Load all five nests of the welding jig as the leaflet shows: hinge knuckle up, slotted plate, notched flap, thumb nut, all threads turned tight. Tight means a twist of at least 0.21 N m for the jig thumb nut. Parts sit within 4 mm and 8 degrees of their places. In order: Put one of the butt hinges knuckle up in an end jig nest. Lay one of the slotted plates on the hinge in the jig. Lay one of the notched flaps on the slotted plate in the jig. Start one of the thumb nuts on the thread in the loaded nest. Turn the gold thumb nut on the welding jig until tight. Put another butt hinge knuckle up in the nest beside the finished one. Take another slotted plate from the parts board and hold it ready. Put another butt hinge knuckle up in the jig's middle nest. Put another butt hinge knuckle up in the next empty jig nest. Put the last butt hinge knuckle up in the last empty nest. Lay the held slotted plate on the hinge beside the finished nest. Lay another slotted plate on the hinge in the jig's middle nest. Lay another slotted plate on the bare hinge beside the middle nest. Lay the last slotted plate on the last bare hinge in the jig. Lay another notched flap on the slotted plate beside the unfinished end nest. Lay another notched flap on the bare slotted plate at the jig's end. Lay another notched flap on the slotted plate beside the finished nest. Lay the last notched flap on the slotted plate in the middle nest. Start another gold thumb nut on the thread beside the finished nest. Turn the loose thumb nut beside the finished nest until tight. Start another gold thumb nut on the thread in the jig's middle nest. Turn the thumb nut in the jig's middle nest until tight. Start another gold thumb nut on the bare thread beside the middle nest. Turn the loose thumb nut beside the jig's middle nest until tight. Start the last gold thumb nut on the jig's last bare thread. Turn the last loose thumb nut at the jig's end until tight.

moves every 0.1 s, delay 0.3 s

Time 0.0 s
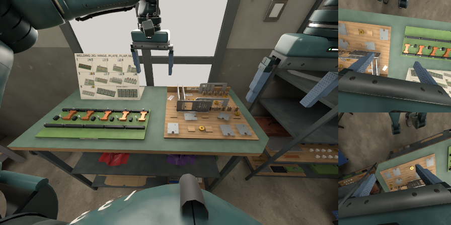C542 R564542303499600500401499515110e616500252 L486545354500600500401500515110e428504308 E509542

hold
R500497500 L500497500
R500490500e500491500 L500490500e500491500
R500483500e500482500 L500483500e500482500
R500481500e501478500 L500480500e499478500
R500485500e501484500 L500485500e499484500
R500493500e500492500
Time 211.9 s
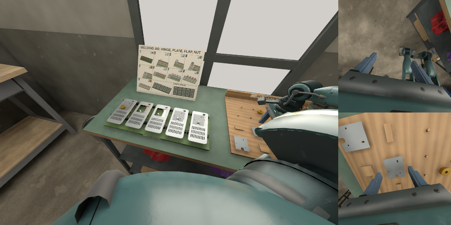C546 R613612327499600500522500598071e626533258 L395573258500600500593500538094e372532187 E475546

R500511500
R499507500
R500505500
R500503500
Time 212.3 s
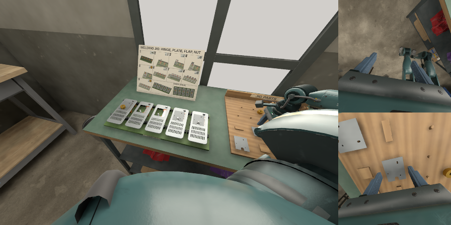C546 R613617327500600500523500597071e626533260 L395573258500600500593500538094e372532187 E475546

hold
hold
R500500500500500500479
hold
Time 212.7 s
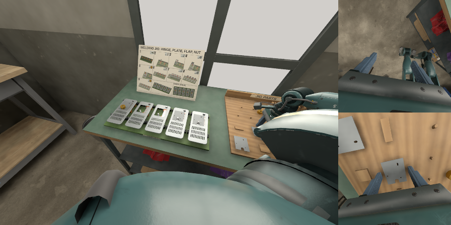C546 R613619327500600500523500597071e626533261 L395573258500600500593500538094e372532187 E475546

hold
hold
hold
hold
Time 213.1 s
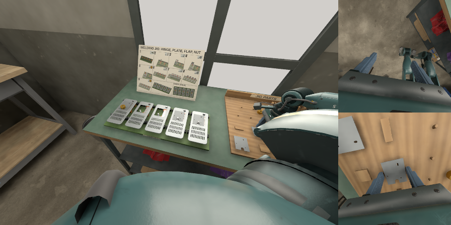C546 R613619327500600500523500597056e626533261 L395573258500600500593500538094e372532187 E475546

R500500500500500500494
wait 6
R501500500
hold
hold
hold
R500488500
R498475500500501500500
R487467503500504500500e500500495
R473468506500508500500
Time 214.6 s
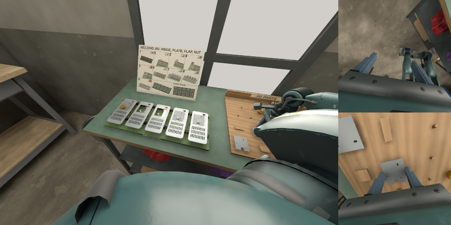C546 R613618327500600500523500597055e626533260 L395573258500600500593500538094e372532187 E475546

R459479511500512500500
R449492513499516500500
R444499514499517501500
R443500514500517501500
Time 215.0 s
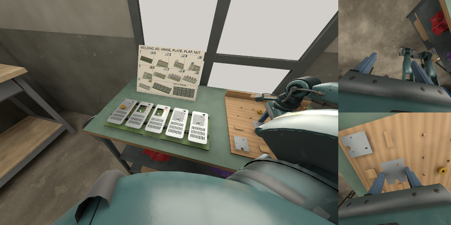C546 R606606329500600501531499595055e626533261 L395573258500600500593500538094e372533187 E475546

R443500514500517501500
R444500514500518500500
R444499514500518500500
R444499514500517501500
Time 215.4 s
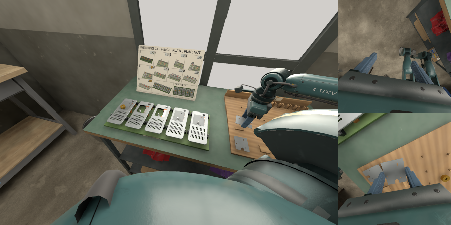C546 R583605335500600500552500585055e624536278 L395573258500600500593500538094e372533187 E475546

R444499514501517501500
R444500514500518501500
R444499514500518501500
R444499514500517500500e463510543
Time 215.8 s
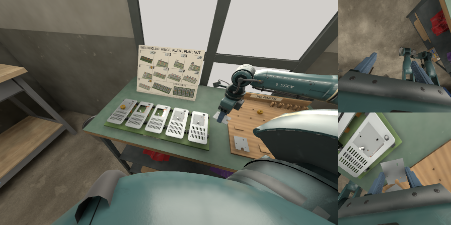C546 R559605342500600499572500570055e616543298 L395573258500600500593500538094e372533187 E475546

R444499514500517500500e458507541
R444499514500517500500
R444500514500517501500
R444500514501517501500
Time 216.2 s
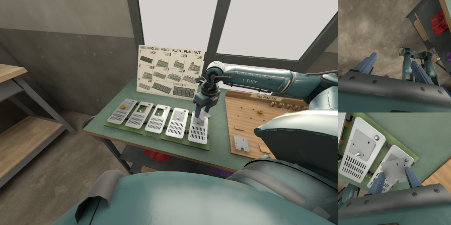C546 R536604348500600500587500549055e600547317 L395573258500600500593500538094e372533187 E475546

R444499514501518501500
R444499514500518500500
R444499515500517500500
R444500514500517501500
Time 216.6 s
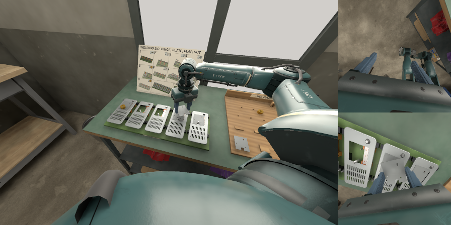C546 R512604354500600500596500526055e579550329 L395573258500600500593500538094e372532187 E475546

R444500514501517501500
R445500514501517500500
R445500515500517500500
R447501514500516501500
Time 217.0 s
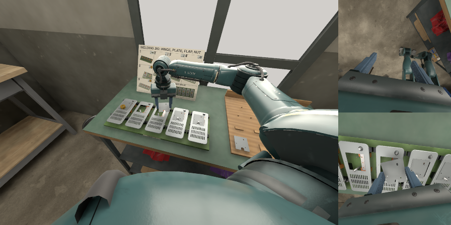C546 R489604360500600499600500501055e556551335 L395573258500600500593500538094e372532187 E475546

R462507510501511501500
R479512506501506500500
R493510504
R499504502
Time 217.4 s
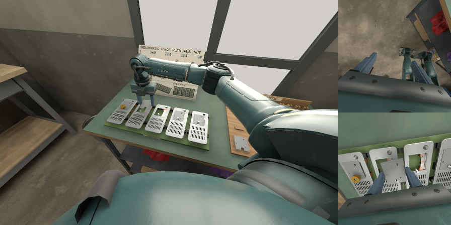C546 R466604366500600499597500478055e532551333 L395573258500600500593500538094e372532187 E475546

hold
hold
hold
hold
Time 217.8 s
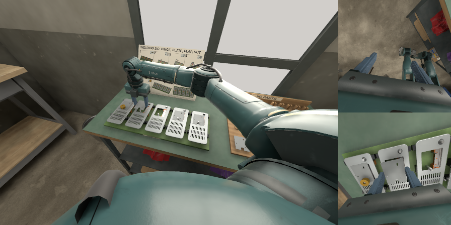C546 R463607367500600500597500475055e529552333 L395573258500600500593500538094e372532187 E475546

R500506500500501499500
R500511501500502499500
R500513501500501499500
R500510501
R500508500
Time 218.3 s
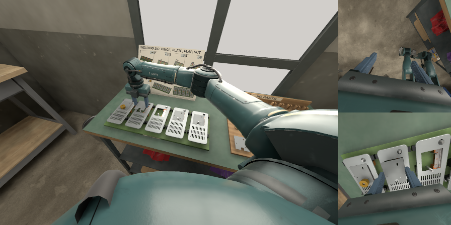C546 R463610367501600500596499473055e529553332 L395573258500600500593500538094e372532187 E475546

R500506499
R500504499
R500503500
hold
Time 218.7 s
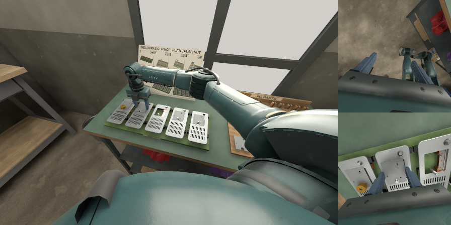C546 R463613367501600500596499473055e528555332 L395573258500600500593500538094e372532187 E475546

R500501500500500500510
R500501500500500500509
hold
hold
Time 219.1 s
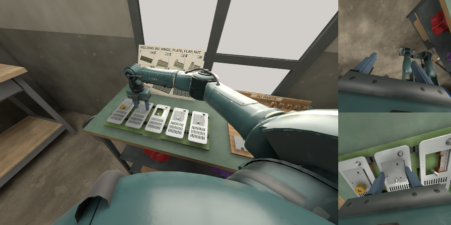C546 R463614367501600500596499473055e528555332 L395573258500600500593500538094e372532187 E475546

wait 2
R500488500
R502476499500500500507
R514472494
R528477488
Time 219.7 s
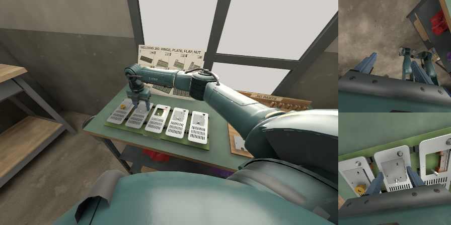C546 R463614367501600500596499473064e528554332 L395573258500600500593500538094e372532187 E475546

R541487483
R549496478
R554502476
R554503475
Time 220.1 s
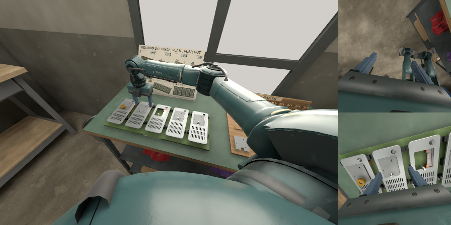C546 R471604364501600500596499473071e542551335 L395573258500600500593499538094e372532187 E475546

R554502475499500500500e557497491
R554502475
R554502476
R554503476
